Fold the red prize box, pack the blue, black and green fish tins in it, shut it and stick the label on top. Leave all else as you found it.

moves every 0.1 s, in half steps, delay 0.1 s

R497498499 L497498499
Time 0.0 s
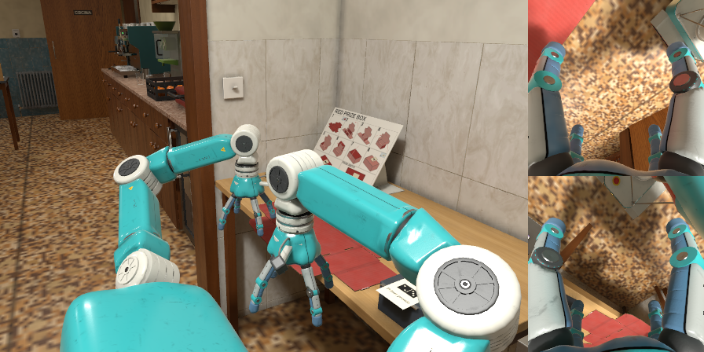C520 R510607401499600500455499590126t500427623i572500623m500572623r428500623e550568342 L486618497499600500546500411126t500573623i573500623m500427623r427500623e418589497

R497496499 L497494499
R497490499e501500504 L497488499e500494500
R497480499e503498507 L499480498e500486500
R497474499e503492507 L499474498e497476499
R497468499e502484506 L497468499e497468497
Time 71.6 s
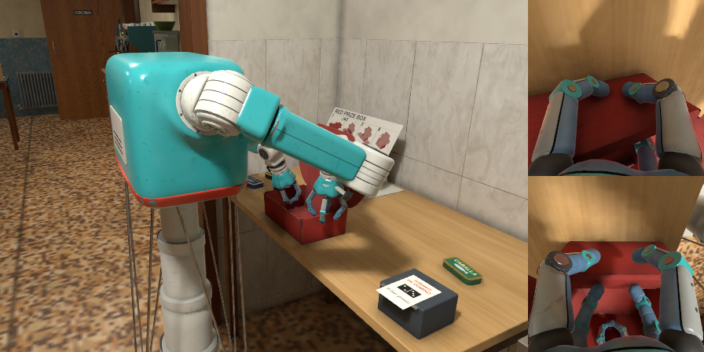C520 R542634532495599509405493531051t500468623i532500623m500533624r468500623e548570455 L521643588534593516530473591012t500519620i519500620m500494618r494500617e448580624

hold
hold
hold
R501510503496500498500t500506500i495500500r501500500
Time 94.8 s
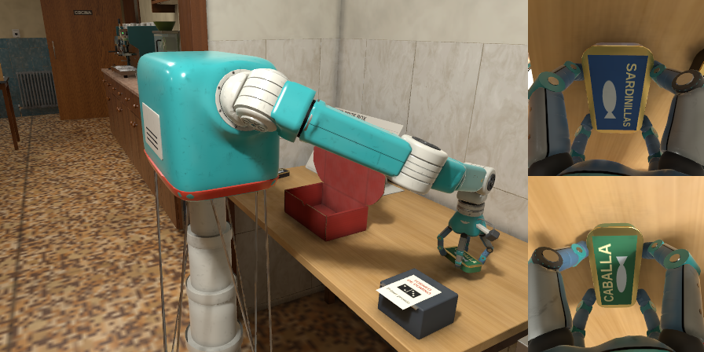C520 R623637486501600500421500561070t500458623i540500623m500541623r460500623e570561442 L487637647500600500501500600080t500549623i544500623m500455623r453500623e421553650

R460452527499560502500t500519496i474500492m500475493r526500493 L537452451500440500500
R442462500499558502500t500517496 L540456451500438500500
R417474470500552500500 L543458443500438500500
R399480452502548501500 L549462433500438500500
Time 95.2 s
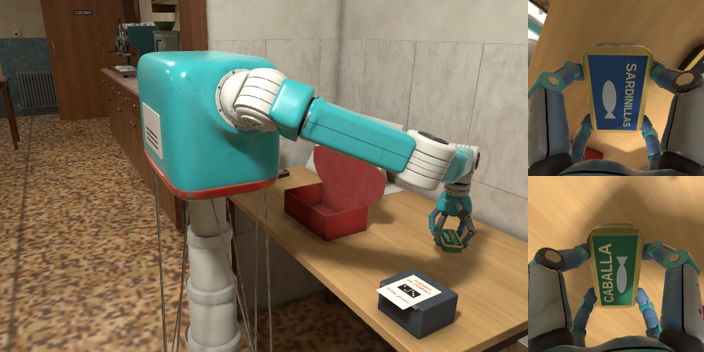C520 R611629488501600500453501588066t500460623i539500623m500540623r461500623e569558431 L496628636500600500457500590080t500549623i544500623m500455623r453500623e426555650

R392482447502546501500 L558470424500440500500
R393484454501544503500e471486419 L567476417499442502500
R406484505501542503500 L571478410499442502500
R424486565501536503500 L570478412500442500500
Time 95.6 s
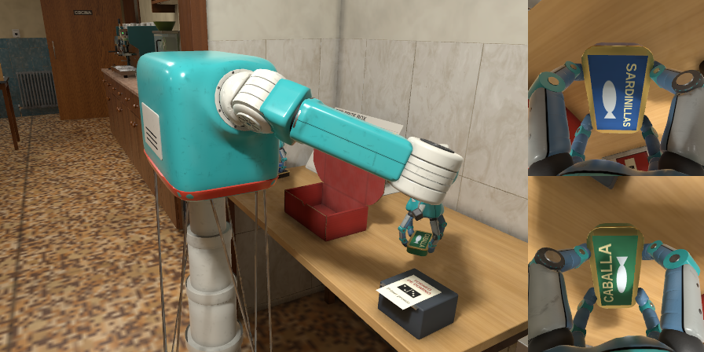C520 R589626481501600500484500599066t500460623i539500623m500540623r461500623e564557415 L509623618500600500423500564080t500549623i544500623m500455623r453500623e443565647

R431484600499534502500 L569480414500440500500
R434484603499534502500 L567482417500444500500
R431484600500534500500 L542486442500464500500
R431482600500534500500 L514492476
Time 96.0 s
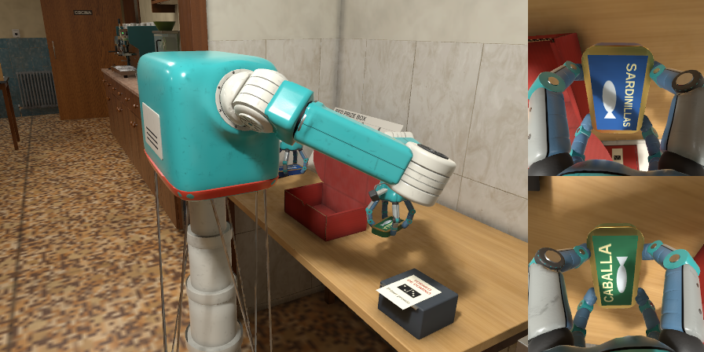C520 R573623506500600500512500599066t500460623i539500623m500540623r461500623e567564431 L523619601500600500405500531080t500549623i544500623m500455623r453500623e460573639

R430482602502534501500 L498496499500496500500
R435484597502532501500
R458490562500522500500
R485492522500508500500
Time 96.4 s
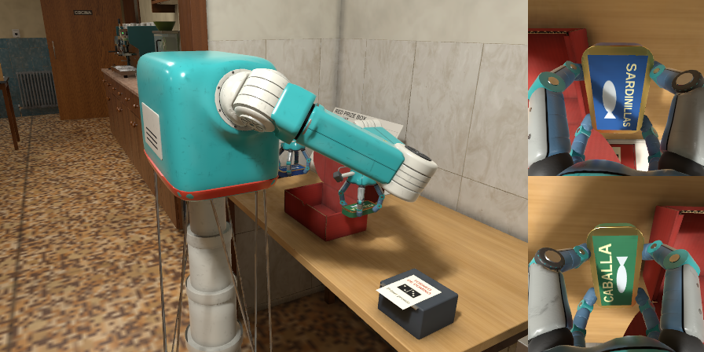C520 R563620523500600500530500595066t500460623i539500623m500540623r461500623e567569450 L523620602500600500405500530080t500549623i544500623m500455623r453500623e460573639

R497496501
hold
L503498495
L525500463
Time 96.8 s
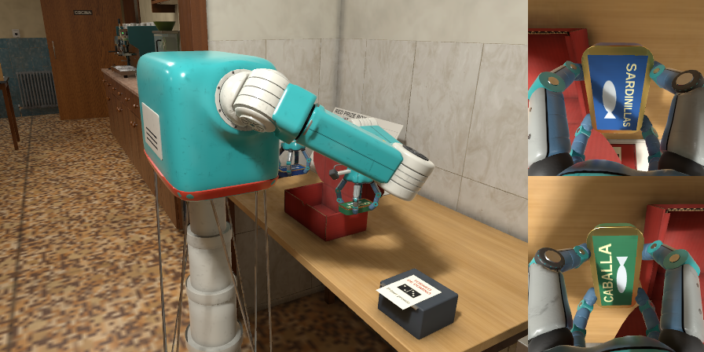C520 R563620523500600500530500595066t500460623i539500623m500540623r461500623e567569450 L523620601500600500405500530080t500549623i544500623m500455623r453500623e461573638

L553502424
L570502403
L571506401
Ri475499492r525499493 L564530415
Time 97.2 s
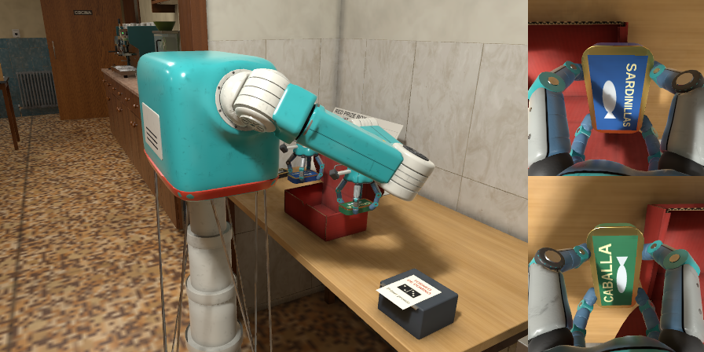C520 R563620522500600500530500595066t500460623i539500623m500540623r461500623e567569450 L538622581500600500405500531080t500549623i544500623m500455623r453500623e478577626

Ri475499492r525499493 L554560431
Ri475499492r525499493 L532588458498500499500
Ri475499492r525499492 L510604485
Ri475499492r525499492 L498592499
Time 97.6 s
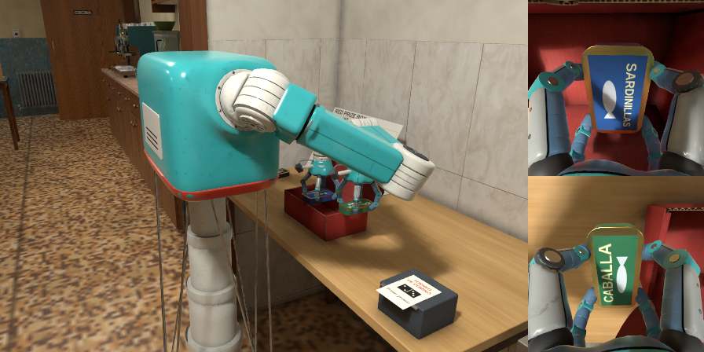C520 R563620522500600500530500595066t500460623i538500623m500540623r461500623e567569450 L544642574500600500405500531080t500549623i544500623m500455623r453500623e484583614

Ri475499492r525499492 L496560503
Ri475499492r525498493 L498526499
R498496499i475498492m501476494r525498493 L498506499
Ri475498492m501476494r525498493
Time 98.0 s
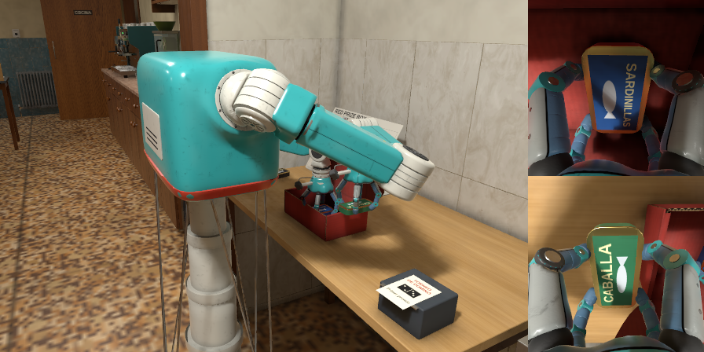C520 R563620522500600500530500595066t500460623i538500623m500540623r461500623e567569450 L544647574500600500405500531080t500549623i544500623m500455623r453500623e482585612

Ri475498492m501476494r525498493
Ri475498492m501476494r525498493 L498498499t500487499i479499496m500521496r522499497
Ri475498492r525498492 Lt500495500i492500499m500508499r508500500
Ri475498492r525498492 L498496499t500501500i501500500m500499500r499500500
Ri475498492r525498492 Lt500502500i502500500m500498500r498500500
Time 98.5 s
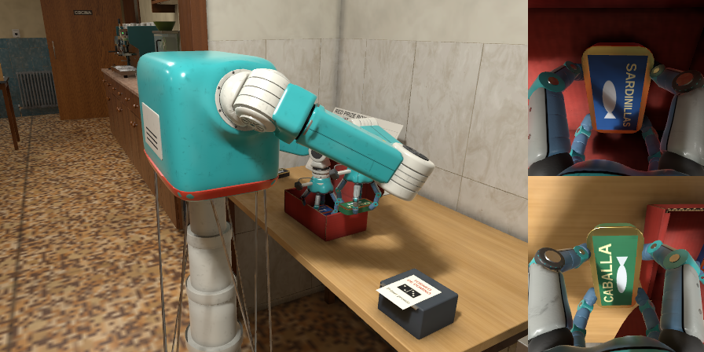C520 R563620522500600500530500595066t500460623i538500623m500540623r461500623e567569450 L544648574500600500405500531084t500551623i546500623m500454623r451500623e482585612

Ri475498492r525498492 Lt500503500i503500500m500497500r497500500
Ri475498492m501476493r525498492 Lt500503500i503500500m500497500r496500500
Ri475498492m501476493r525498492 Lt500511500i514500500m500486500r489500500
Ri475498492m501476493r525498492 Lt500518500i522500500m500480500r482500500
Ri475498492m501476494r525498493 Lt500514500i519500500m500482500
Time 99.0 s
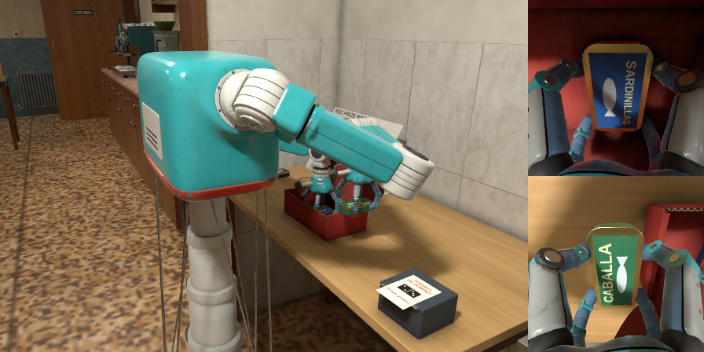C520 R563620522500600500530500595066t500460623i538500623m500540623r461500623e567569450 L544647574500600500405500531099t500558623i554500624m500445624r444500623e482585612

Ri475498492m501476494r525498493 Li510500499
Ri475498492m501476493r525498492 Lm500496499
Ri475498492m501476493r525498492
Ri475498492m501476493r525498492
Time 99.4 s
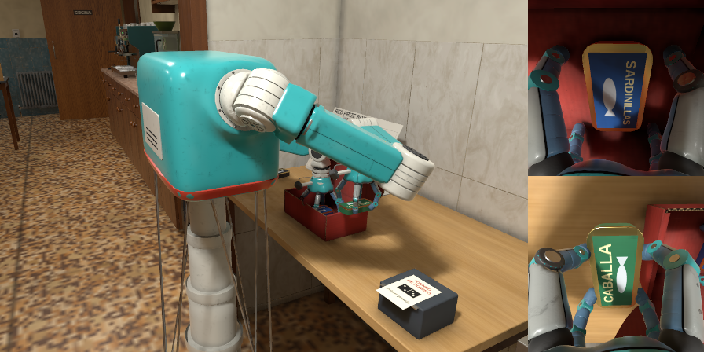C520 R563620522500600500530500595066t500460623i538500623m500540623r461500623e567569450 L544647574500600500405500531125t500569623i569500623m500431623r431500623e482585612

Ri475498492m501476493r525498492
Ri475498492m501476493r525498492
Ri475498492m501476493r525497492 L498496499
R496498505i475497492m501476493r525497492 L498488499
R483500543i475497492m501476493r525497492 L496448503
R470502588i475497492m501476493r525497492 L496402509
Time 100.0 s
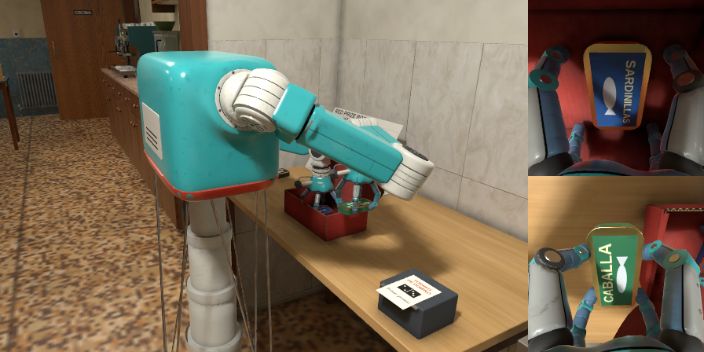C520 R562621526500600500530500595066t500460623i538500623m500540623r461500623e566570454 L544643574500600500405500531125t500569623i569500623m500431623r431500623e482584613

R460502614i475497492m501476493r525497492 L488380521
R459506616i475497492m501476493r525497492 L479382534
R466530601i475497492m501476493r525497492 L461424561
R473560582i475497492m501476493r525497492 L446470592502498501500
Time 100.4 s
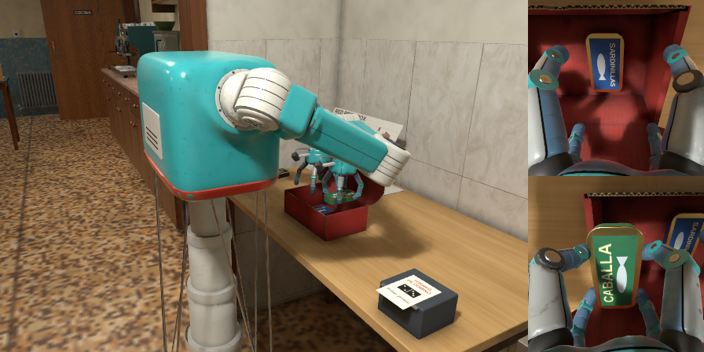C520 R554626552500600499530500595066t500460623i538500623m500540623r461500623e560570477 L538621584500600500405500530125t500569623i569500623m500431623r431500623e480577624

R484590550i475497492m501476493r525497492 L435498610
R496604518i475497492m501476493r525497492 L433502610500498500500
R500592500i475497492m501476493r525497492 L434502608500498500500
R499560497i475497492m501476493r525497492 L434500608500498500500
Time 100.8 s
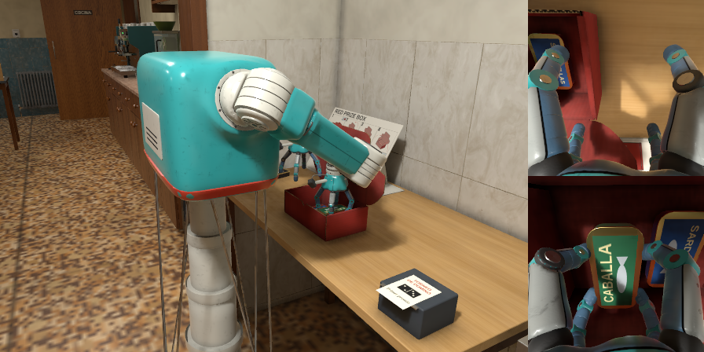C520 R552644556500600499530501595066t500460623i538500623m500540623r461500623e552577485 L526621605500600500404500529125t500569623i569500623m500431623r431500623e460574638

R498526499i475497492m501476493r525497492 L433500610
R499508497i475497492m501476493r525497492 L433500610502498501500
Ri475497492m501476493r525497492 L435500609502496501500
Ri475497492m501476493r525497492 L435500609
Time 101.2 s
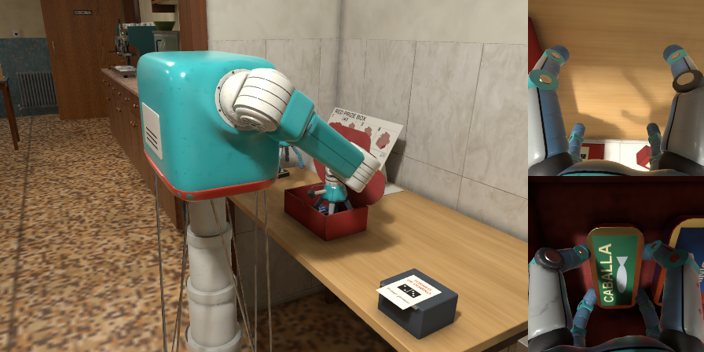C520 R552648556501600500530500595066t500460623i538500623m500540623r461500623e550578485 L510622632500600500404500527125t500569623i569500623m500431623r431500623e441566647

Ri475497492m501476493r525497492 L435502610500498500500
Ri475497492m501476493r525497492 L441502607500498500500
Ri475497492m502476493r525497492 L479504597500496500500
Ri475496492m502476493r525496492 L527508585500494500500
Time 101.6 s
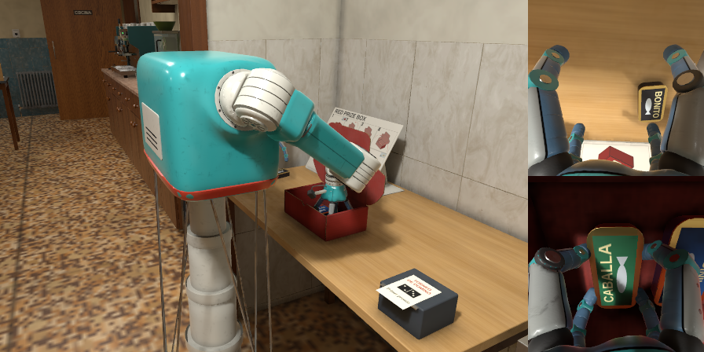C520 R552648556501600500530500595066t500460623i538500623m500540623r461500623e550578485 L502623654500600500403500524125t500569623i569500623m500431623r431500623e429559650

Ri475496492m502476493r525496492 L574514572500494500500
Ri475496492m502476493r525496492 L592518563500494500500
Ri475496492m502476493r525496492 L554530567500492500500
Ri475496492m502476493r525496492 L499542571503490499500
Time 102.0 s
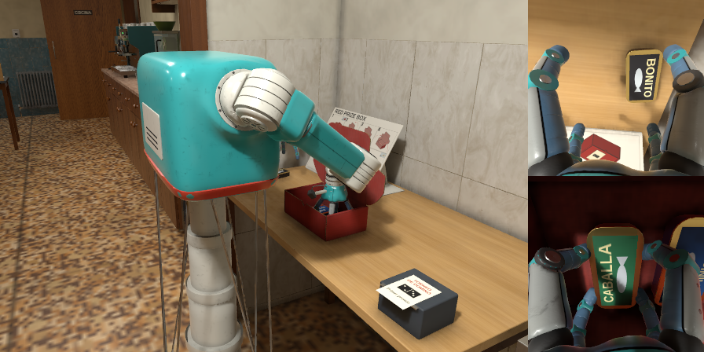C520 R553648556500600500530500595066t500460623i538500623m500540623r461500622e550578485 L516628667500600499402500520125t500569623i569500623m500431623r431500623e447563647

Ri475496492m502477494r525496493 L478532549503492499500
Ri475496492m502477494r525496493 L487510518
Ri475496492m502477494r525496493
Ri475496492m502477494r525496493 L498498499
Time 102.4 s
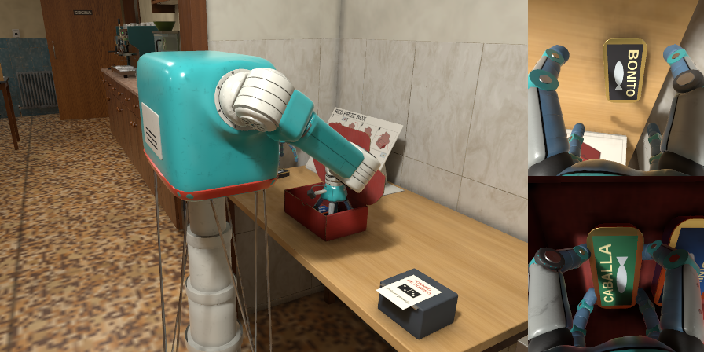C520 R552648556501600500530500595066t500460623i538500623m500540623r461500623e550578485 L513632674500600500401500517125t500569623i569500623m500431623r431500623e447564647

Rt500513498i480497495m501481496r520497495 L497502501t500496500i496500500m500504500r503500500
Rt500505499i492499499m501493499r508499499 L495526506t500495500i495500500m500505500r505500500
Rt500499500i501500500m500501500r499500500 L491556513t500495500i495500500m500505500
R498496499t500498500i502500500m500502500r498500500 L493574510t500497500i495500500m500505500r504500500
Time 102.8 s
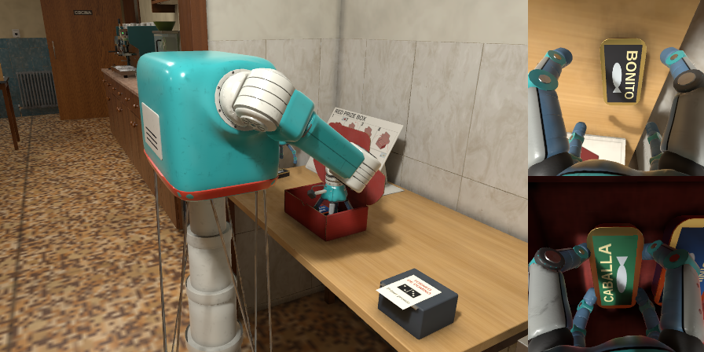C520 R552648556501600500530500595070t500458623i540500623m500541623r460500623e550578485 L512640676500600500401500517115t500564623i563500623m500436623r436500623e448567645

R498488499t500497500i503500500m500503500r497500500 L496572505t500498500i495500500m500505500r504500500
R500448496t500497500i503500500m500503500r497500500e524480492 L498544499t500498500i495500500m500505500r504500500
R502400492t500489500i512500500m500511500r488500500e540462486 L498514499t500497500i495500500m500505500r504500500
R507378481t500481499i522500499m500519499r479500499 L500498500t500497500i495500500m500505500r504500500
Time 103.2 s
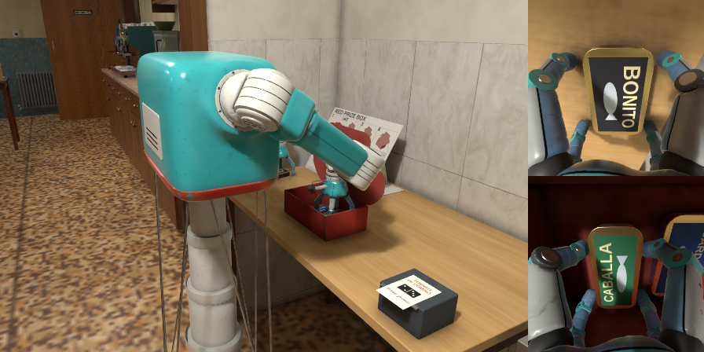C520 R553634555501600500530500595084t500451623i547500623m500548623r452500623e555574483 L512649676500600500401500517106t500561624i558500623m500442623r440500623e452572642

R513382469500496500500t500485500i518500500m500515500r482500500 Lt500497500i495500500m500505500r504500500
R518424458502468501500t500493500i509500500r491500500 Lt500497500i495500500m500505500r505500500
R519470452502436501500i501500500m500502500 Lt500497500i495500500m500505500r505500500
R519496447503418499500r501500500 Lt500496500i495500500m500505500r505500500
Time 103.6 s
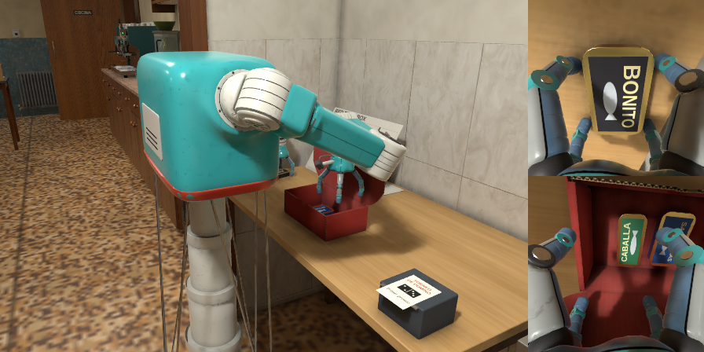C520 R557621546500600502499498600107t500440623i561500623m500560623r439500623e563568474 L512649676500600500401500517096t500557623i552500623m500448623r446500623e452572642

R519498447504414497500 Lt500496500i495500500m500505500r505500500
R518498449504414497500r501500500 Lt500496500i495500500m500505500r505500500
R520498450506414496500 Lt500496500i495500500m500505500r505500500
R518498449506414496500 L498498499t500496500i495500500m500505500r505500500
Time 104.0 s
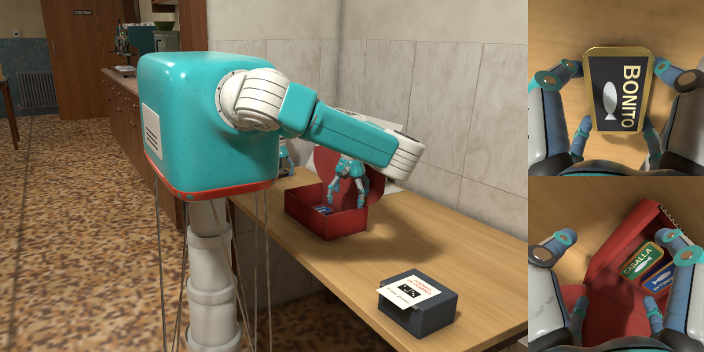C520 R561622535500600506440495580106t500440623i560500623m500560623r440500623e568564462 L512649676500600500401500517087t500552623i547500623m500453623r450500623e452572642

R519498447504414495500 Lt500496500i495500500m500505500r500500499
R518498449504414493500 Lt500498500i496500500m500504500r504500500
R519498452505418494500 L499492497t500491500i486500499m500514499r515500499
R513496469504446495500 L504454491t500484499i476500496m500524496r526500497
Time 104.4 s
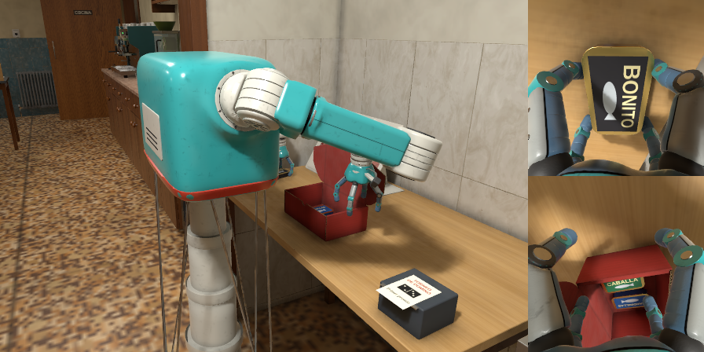C520 R565622526499600509407496537106t500440623i560500623m500560623r440500623e571559449 L512648676500600500401500517084t500551623i546500623m500454623r451500623e452572642

R504498487501478498500 L514412480500502500500t500481498i473500494m500527494r529500495e480462523
L521402457500504500500e481460524
L519422434500506500500m500526494e483472516
L478446427500508500500
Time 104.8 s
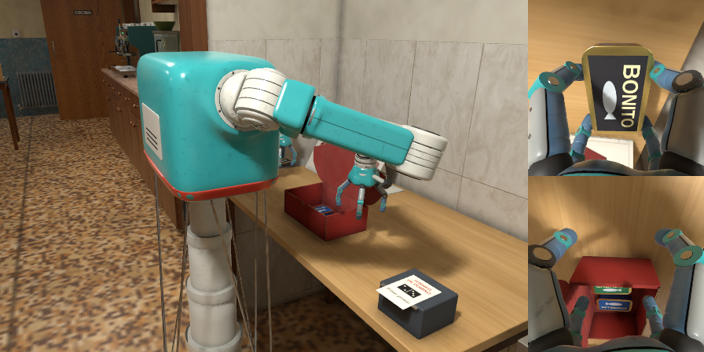C520 R566622524499600509404496528106t500440623i560500623m500560623r440500623e571559448 L516630665500600501402500520080t500549623i544500623m500456623r452500623e447565647

L425468434500506500500
L407478434500506500500
L427480426
L478480409497504501500
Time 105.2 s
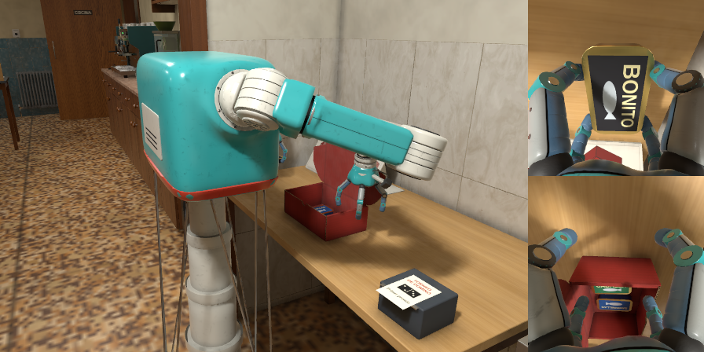C520 R566622524499600509404496528106t500440623i560500623m500560623r440500623e571559448 L500626650500600501403500524080t500549623i544500623m500456623r452500623e429560649

R501498498 L525482394
L550482389500504500500
L553484388
L552482385500502500500
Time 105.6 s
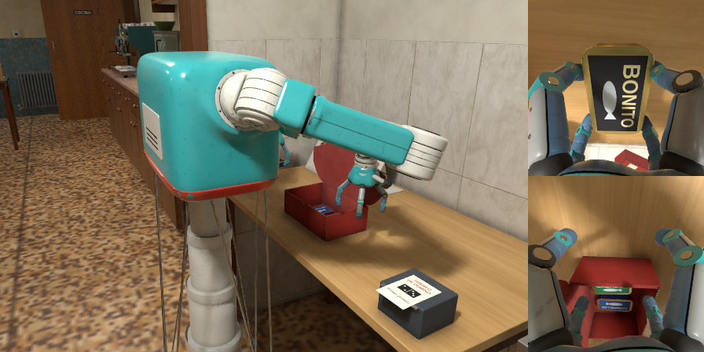C520 R566622524499600509404496528106t500440623i560500623m500560623r440500623e571559448 L509623629500600500403500526080t500549623i544500623m500456623r452500623e438566647

L552482385
L552482385498504499500
L549482391
L531486428500502500500
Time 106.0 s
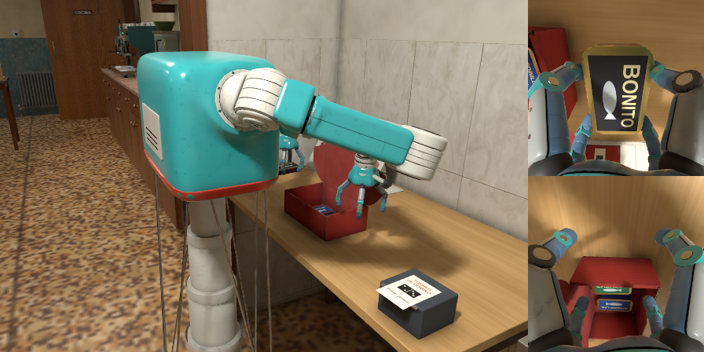C520 R566622524499600509404496528106t500440623i560500623m500560623r440500623e571559448 L521620602501600500404501528080t500549623i544500623m500456623r452500623e457573640

hold
L499498497
hold
L503498495
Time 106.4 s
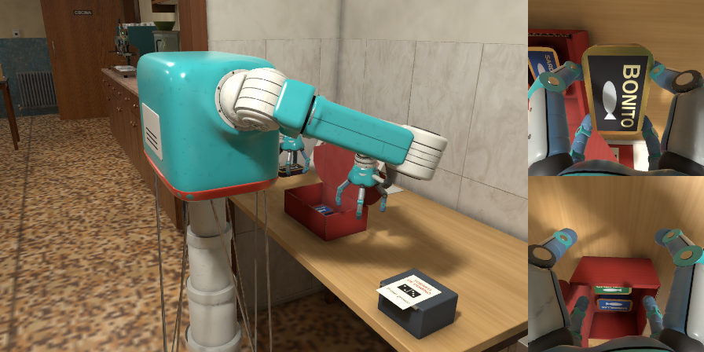C520 R566622524499600509404496528106t500440623i560500623m500560623r440500623e571558448 L522620601500600500404500528080t500549623i544500623m500456623r452500623e460574639

L525498468
L551502433
L565502414
L566504410
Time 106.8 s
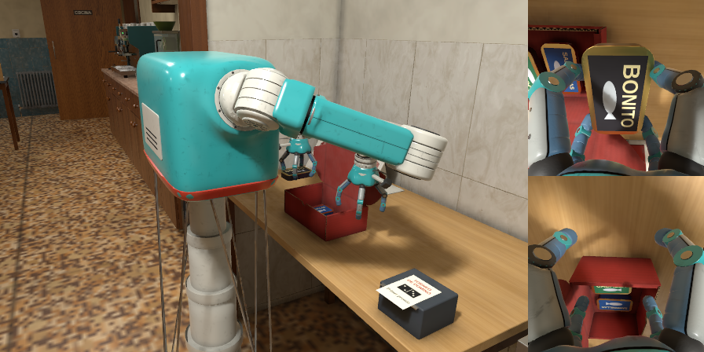C520 R566622524499600509404496528106t500440623i560500623m500560623r440500623e571559448 L531621589500600500404500528080t500549623i544500623m500456623r452500623e472577631

L561518421500500500500
L553538433
L538566454m499526494
L521586475m499526494
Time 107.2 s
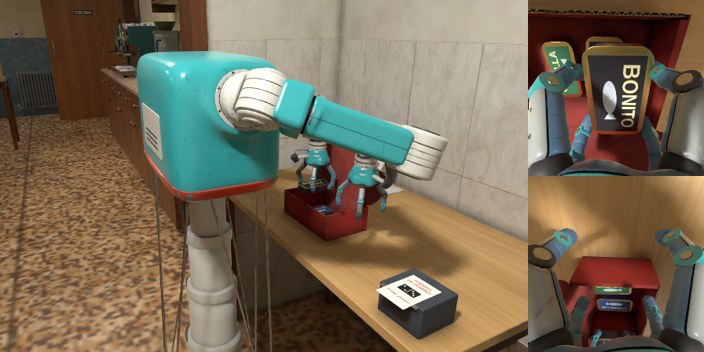C520 R566622524499600509404496528106t500440623i560500623m500560623r440500623e571558448 L542629575500600500404500528080t500549623i544500623m500456623r452500623e483580618

L507580490m499526494
L500554496498500499500m499526494
L498526499m499526494
Lm498526494
